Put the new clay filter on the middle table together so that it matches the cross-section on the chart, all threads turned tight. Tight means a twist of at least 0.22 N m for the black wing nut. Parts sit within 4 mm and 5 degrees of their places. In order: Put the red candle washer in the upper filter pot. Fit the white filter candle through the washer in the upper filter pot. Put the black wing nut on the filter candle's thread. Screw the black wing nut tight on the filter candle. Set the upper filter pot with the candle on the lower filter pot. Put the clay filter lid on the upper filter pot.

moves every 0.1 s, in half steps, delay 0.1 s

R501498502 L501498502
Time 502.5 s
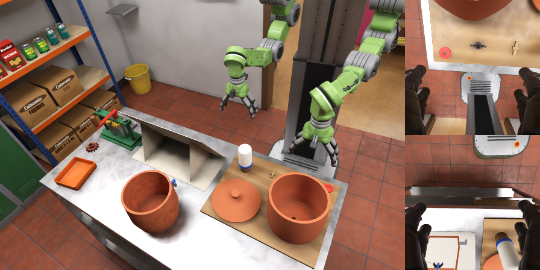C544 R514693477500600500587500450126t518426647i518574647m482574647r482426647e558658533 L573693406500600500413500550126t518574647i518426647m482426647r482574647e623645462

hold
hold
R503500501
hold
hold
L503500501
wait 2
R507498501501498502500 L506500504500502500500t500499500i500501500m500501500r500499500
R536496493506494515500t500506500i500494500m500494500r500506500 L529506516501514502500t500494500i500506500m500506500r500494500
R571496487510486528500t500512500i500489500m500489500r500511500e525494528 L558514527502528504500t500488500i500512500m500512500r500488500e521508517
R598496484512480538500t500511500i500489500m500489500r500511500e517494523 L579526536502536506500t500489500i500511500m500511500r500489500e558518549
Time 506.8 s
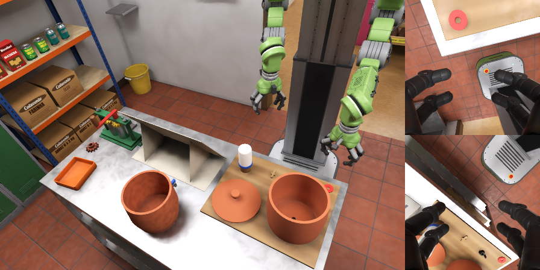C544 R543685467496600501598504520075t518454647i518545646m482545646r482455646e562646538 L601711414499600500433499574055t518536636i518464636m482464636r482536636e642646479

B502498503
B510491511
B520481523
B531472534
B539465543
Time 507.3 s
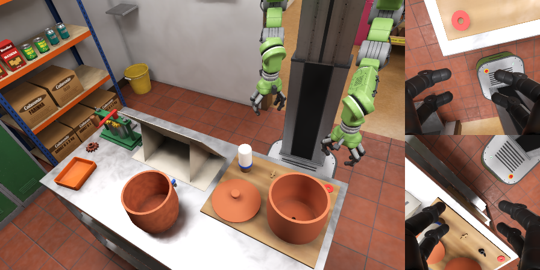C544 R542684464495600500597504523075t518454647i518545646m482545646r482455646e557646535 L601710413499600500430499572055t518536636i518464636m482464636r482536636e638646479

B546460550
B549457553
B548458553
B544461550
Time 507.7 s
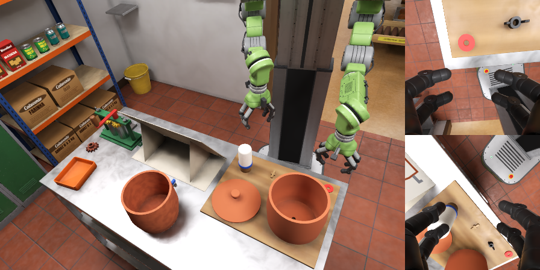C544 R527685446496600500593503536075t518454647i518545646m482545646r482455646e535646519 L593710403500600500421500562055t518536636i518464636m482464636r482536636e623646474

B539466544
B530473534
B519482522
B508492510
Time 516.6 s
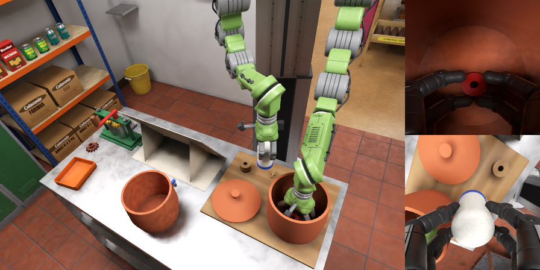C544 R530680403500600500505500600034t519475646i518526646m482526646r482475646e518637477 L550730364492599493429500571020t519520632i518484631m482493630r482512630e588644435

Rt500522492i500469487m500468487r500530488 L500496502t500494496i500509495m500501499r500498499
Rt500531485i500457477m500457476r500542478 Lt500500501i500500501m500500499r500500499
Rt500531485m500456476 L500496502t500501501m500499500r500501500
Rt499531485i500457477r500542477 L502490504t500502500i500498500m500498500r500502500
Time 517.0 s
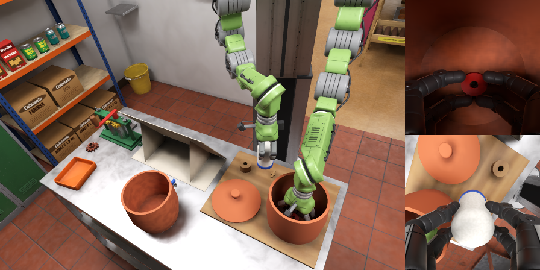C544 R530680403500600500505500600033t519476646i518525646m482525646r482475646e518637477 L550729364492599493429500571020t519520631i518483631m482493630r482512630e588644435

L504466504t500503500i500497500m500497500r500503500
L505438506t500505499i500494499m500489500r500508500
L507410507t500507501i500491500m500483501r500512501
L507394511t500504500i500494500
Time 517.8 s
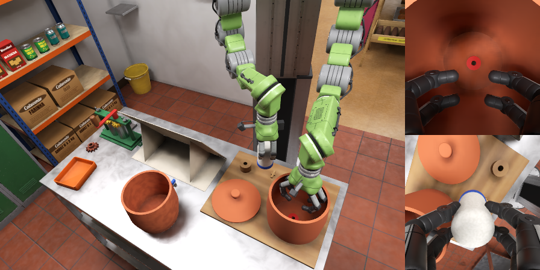C544 R530680403500600500505500600033t519477646i518525646m482525646r482475646e518637477 L552701366492599492429500570036t519527631i518475631m482475631r482525631e592639440

L519420550507450505500t500499500
L534452583507432509500
Re500502498 L543484606507424509500e543522590
L541502610507426507500
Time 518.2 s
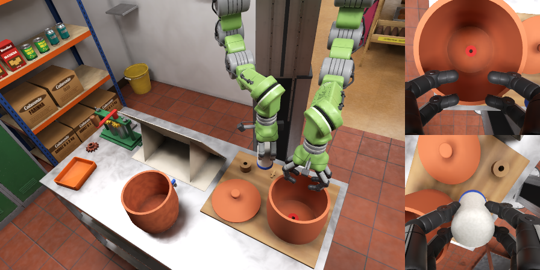C544 R530680403500600500505500600033t519477646i518525646m482525646r482475646e518637477 L555685374490599491411495545035t518526631i518474631m482474631r482526631e596638448

L537524611509424505500
L535544603510422503500
L529566588514418501500
L523582568514414499500
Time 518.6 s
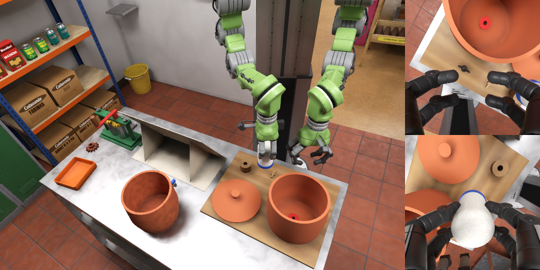C544 R530680403500600500505500600033t519477646i518525646m482525646r482475646e518637477 L563688396490599490401489493035t518526631i518474631m482474631r482526631e605644468

L512592535514408497500
L500590504514410495500
L490570481514420495500
L487546475512436495500
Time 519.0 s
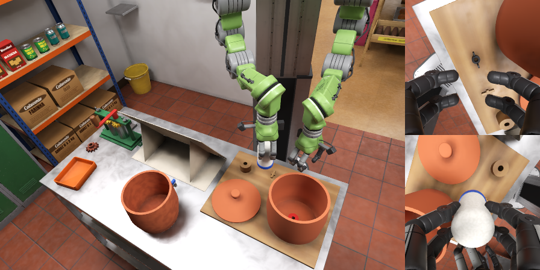C544 R530680403500600500505500600033t519477646i518525646m482525646r482475646e518637477 L566706404497600495424494436035t518526631i518474631m482474631r482526631e607651473

Ri501457477m501457477r501542478 L492520481506462497500
Ri501457477m501457477r501542478
Ri501457477m501457477r501542478 Lt500502500
Ri501457477m501457477r501542478
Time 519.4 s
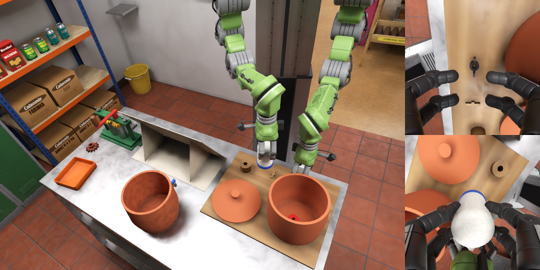C544 R530680403500600500505500600033t519477646i518525646m482525646r482475646e518637477 L565712401500600500447500415034t518524631i518474631m482474631r482526631e604653467

Ri501457477m501457477r501542478 Lt500503500
Ri501457477m501457477r501542478
Ri501457477m501457477r501542478 L499516494t500496500i500506500m500505500r500495500
Ri501457477m501457477r501542478 L499548490502502498500
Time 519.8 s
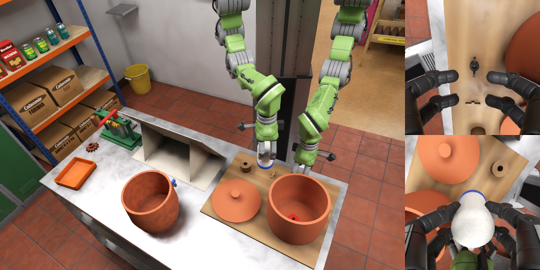C544 R530680403500600500505500600033t519477646i518525646m482525646r482475646e518637477 L565712400500600499447499415034t518525631i518475631m482474631r482526631e604653467

Ri501457477m501457477r501542478 L499572490t500497500i500506500m500505500r500495500
Ri502457477m502457477r502542478 L497572490t500499500i500506500m500505500r500495500
Ri502457477m502457477r502542478 L497562490i500506500m500505500r500495500
Ri502457477m502457477r502542478 L497548492t500499500i500506500m500505500r500495500
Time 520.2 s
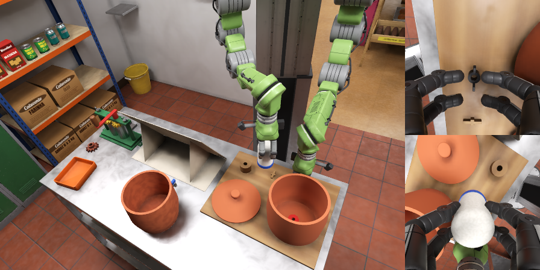C544 R530680403500600500505500600033t519477646i518525646m482525646r482475646e518637477 L565726400501600500446500416019t518517630i518482631m482481631r482519631e603656466

Ri502457477m502457477r502542478 L499530494t500499501i500506500m500505500r500495500
Ri502457477m502457477r502542478 L498512496t500498501i500506500m500505500r500495500
Ri502457477m502457477r502542478 Lt500497500i500506499m500505500r500495500
Ri502457477m502457477r502542478 Lt500497500i500506500m500505500r500495500
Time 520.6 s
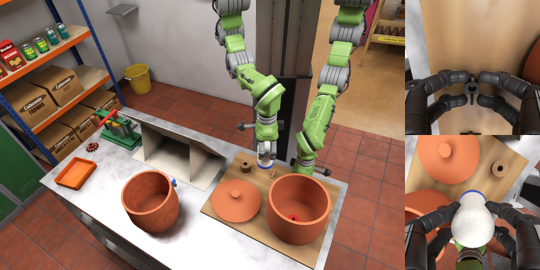C544 R530680403500600500505500600033t519477646i518525646m482525646r482475646e518637477 L564731399500600500447500416008t518514631i518490631m482487631r482513631e603657465

Ri502457477m502457477r502542478 L500498500502502500500t500496500i500505500m500505500r500495500
Ri502457477m502457477r502542478 Lt500496500m500505500r500495500
Ri502457477m502457477r502542478 Lt500501500i500500499m500505500r500495500
Ri502457477m502457477r502542478 Lt500497497i500507495m500506496r500495496
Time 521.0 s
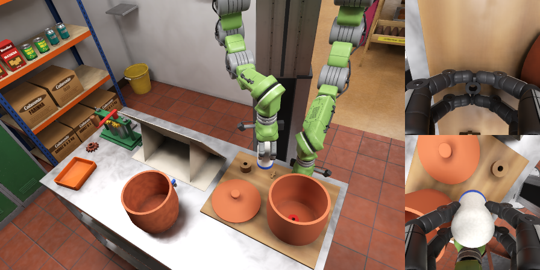C544 R530680403500600500505500600033t519477646i518525646m482525646r482475646e518637477 L564731399500600500446500416001t518510631i518493632m482491632r482508631e603657465

Ri502457477m502457477r502542478 Lt500490492i500518487m500516488r500485488
Rt498530486i502457476m502457476r502542478 Lt500484488i500525480m500524479r500476480
Ri502457476m502457476r502542478 Lt500483488i500526478m500525479r500474479
R505484489i502457477m502457477r502542478 L500486502
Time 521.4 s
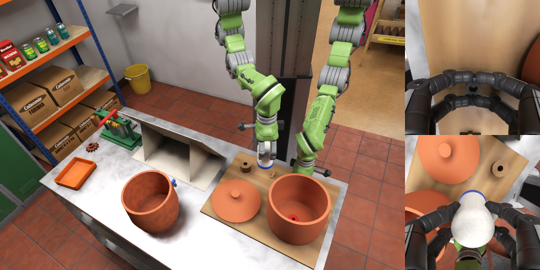C544 R530680403500600500505500600033t519476646i518525646m482525646r482475646e518637477 L564731399500600500446501416000t518509630i518494630m482493630r482508630e603657464

R517458468502500502500i502457477m502457477r502542478 L500466502i500527478
R529432447i502457477m502457477r502542478 L513442511498502500500
R535422432i502457477m502457477r502542478 L533424525496504502500
R541428424i502457477m502457477r502542478 L548412519496504502500
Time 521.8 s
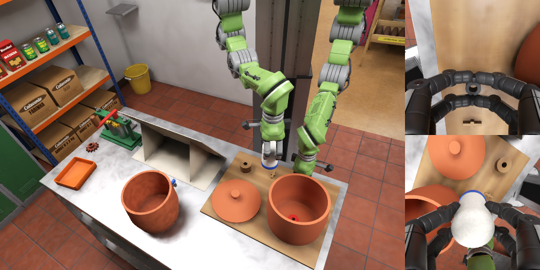C544 R534671395499600502505499600033t519476646i518525646m482525646r482475646e520631469 L566723400500600499445499416000t518509630i518494630m482493630r482508630e604656466

R546440417i502457477m502457477r502542478 L552406495500504500500
R549458411498500500500i502457477m502456477r502542478e531444410 L551406467504502498500e499484488
R550478402i502457477m502456477r502542478 L551408449506500497500
R547510409496500498500i502457477m502457477r502542478 L549408443506498497500
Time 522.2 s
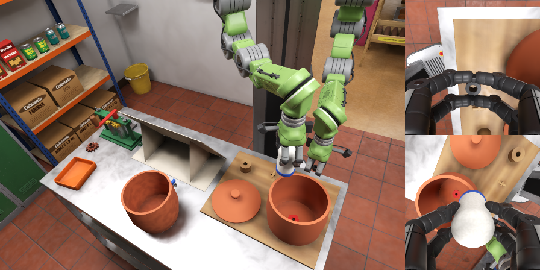C544 R543661378499600502505498600033t519476646i518525646m482525646r482475646e526619451 L576704398499600498443498418000t518509630i518494630m482493630r482508630e607653470

R537544428i502457477m502457477r502542478 L549406445
R524568457i502457477m502457477r502542478 L546410461502496498500
R511572485i502457477m502457477r502542478 L542418480
R502556502i502457477m502457477r502542478 L530442495
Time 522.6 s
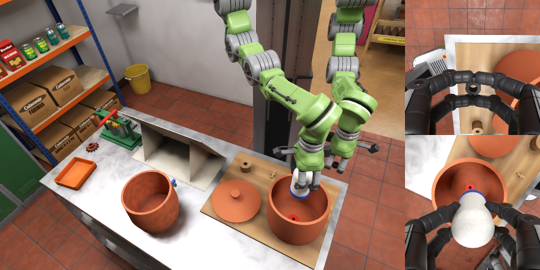C544 R550670363499600502505498600033t519476646i518525646m482525646r482475646e531618437 L586686387500600501445500416000t518509630i518494630m482493630r482508630e606645460

R499528508i502457477m502456477r502542478 L512470503
Ri502457477m502456477r502542478
R496502502498500498500i502457477m502457477r502542478
Ri502457477m502457477r502542478
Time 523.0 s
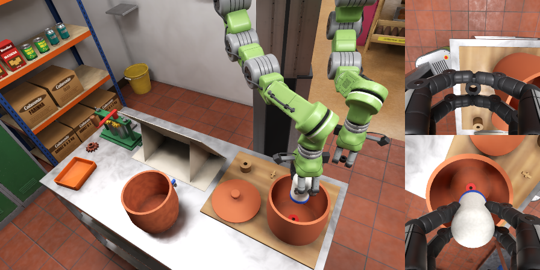C544 R550676364499600500505500600033t519476646i518525646m482525646r482475646e531622438 L589681387500600501445501416000t518509630i518494630m482493630r482508630e606640458

Ri502457477m502457477r502542478
Ri502457477m502457477r502542478
Ri502457477m502457477r502542478
R499494506i502457476m502457476r502542478 L499498506
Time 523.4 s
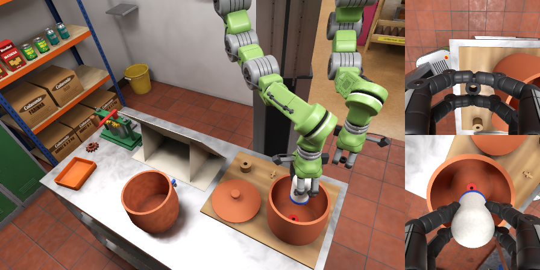C544 R550676364500600500505500600033t519476646i518525646m482525646r482475646e531623438 L589681386500600501445501416000t518509630i518494630m482493630r482508630e606640458

R499494506i502457476m502457476r502542478
Ri502457477m502457477r502542478
Ri502457477m502457477r502542478
Ri502457477m502457477r502542478
R498502502i502457476m502457476r502542478
R496534500i502457476m502457476r502542478
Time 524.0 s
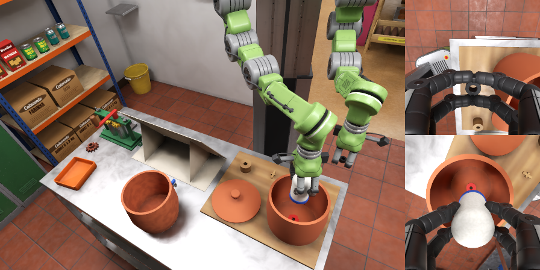C544 R550676364500600500505500600033t519476646i518525646m482525646r482475646e531623439 L589681387500600501445501416000t518509630i518494630m482493630r482508630e606640458

R494570497i502457477m502457477r502542478
R494596497i502457477m502457477r502542478
R496598496i502457476m502457476r502542477
R496586500i502457476m502457476r502542477
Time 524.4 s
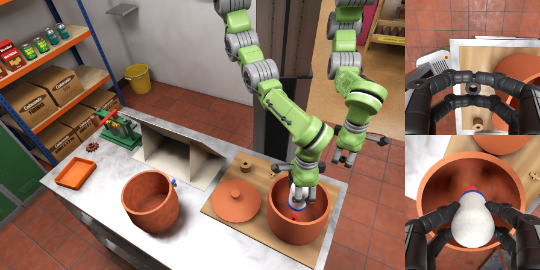C544 R549688363500600501505499600033t519476646i518525646m482525646r482475646e530627438 L589681387500600501445501416000t518509630i518494630m482493630r482508630e606640458

R498566502i502457476m502457476r502542477
R498544504i502457477m502457477r502542478
R498532504i502457477m502457477r502542478
R498522504i502457476m502457476r502542477
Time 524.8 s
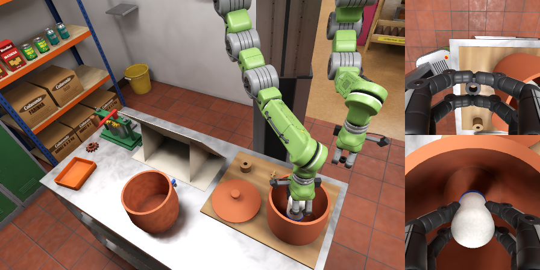C544 R549703363500600501505499600033t519476646i518525646m482525646r482475646e530631437 L589681386500600501445501416000t518509630i518494630m482493630r482508630e606640459

R498518502i502457476m502456476r502542477
Ri502457476m502457476r502542477 Lr500474478
R498502502i502457476m502457476r502542477
Ri502457477m502457477r502542478
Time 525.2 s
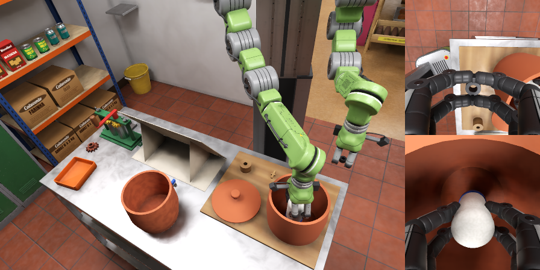C544 R549707363500600500505500600033t519476646i518525646m482525646r482475646e530632437 L589681387500600501445501416000t518509630i518494630m482493630r482508630e606640458

Ri502457476m502457477r502542478
Ri502457476m502457476r502542477 L498494504
Ri502457476m502457476r502542477 L498476502498498500500
Ri502457476m502457476r502542477 L498460498494496499500
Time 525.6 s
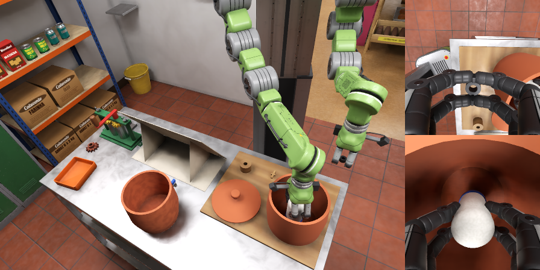C544 R549707363500600500505500600033t519476646i518525646m482525646r482475646e530632437 L589681387500600501445501416000t518509630i518494630m482493630r482508630e606640458

Ri502457476m502457476r502542477 L494454482476486496500e499492510
Ri502457476m502457476r502542477e500498498 L491460467457476496500e498520522
Ri502457476m502457476r503542477 L486472445446472499500
Ri502457476m502457476r503542477 L485482431442474502500
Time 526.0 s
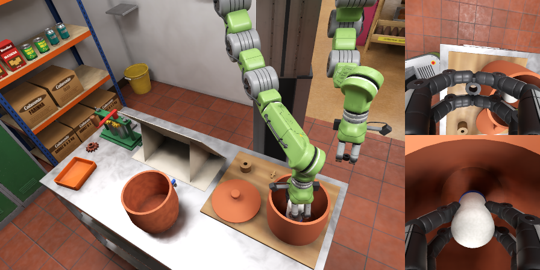C544 R549707363500600500505500600033t519476646i518525646m482525646r482475646e530632437 L588672381503598481455484412000t518509630i518494630m482493630r482508630e606640461

Ri502457476m502457476r503542477 L484490417438476504500
Ri502457476m502457477r503542478 L481496413437480508500
Ri502457476m503457476r503542477 L479502416437482512500
Ri503457476m503457476r503542477 L480506424437486516500
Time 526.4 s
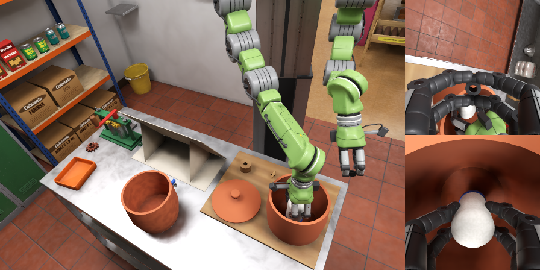C544 R549707363500600500505500600033t519476646i518525646m482525646r482475646e530632437 L584671363505582443471447420000t518509630i518494631m482493630r482508630e605651463

Ri503457476m503457476r503542477 L481508432436490519500t501485489r499474478
R499498506498498500500i503457476m503457476r503542477 L482506438436494521500
R499498514488498501500i503457476m503457476r503542477 L482504443438498524500
R500500524476498500500i503457476m503457476r503542477 L483504449438504526500
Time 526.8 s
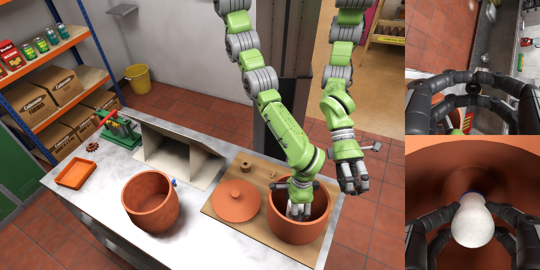C544 R549707363500600499504501600033t519476646i518525646m482525646r482475646e530633437 L580671347501552415486416448000t519509630i518494631m482493630r482508630e607659469

R499500534468500501500i503457476m503457476r503542477 L486500457441512528500
R499500534468500501500i503457476m503457476r503542477 L486498465446518526500
R500500524476500500500i503457476m503457476r503542477 L490498479462518518500
R500502516486500499500i503457477m503457477r503542478 L493498491477514510500
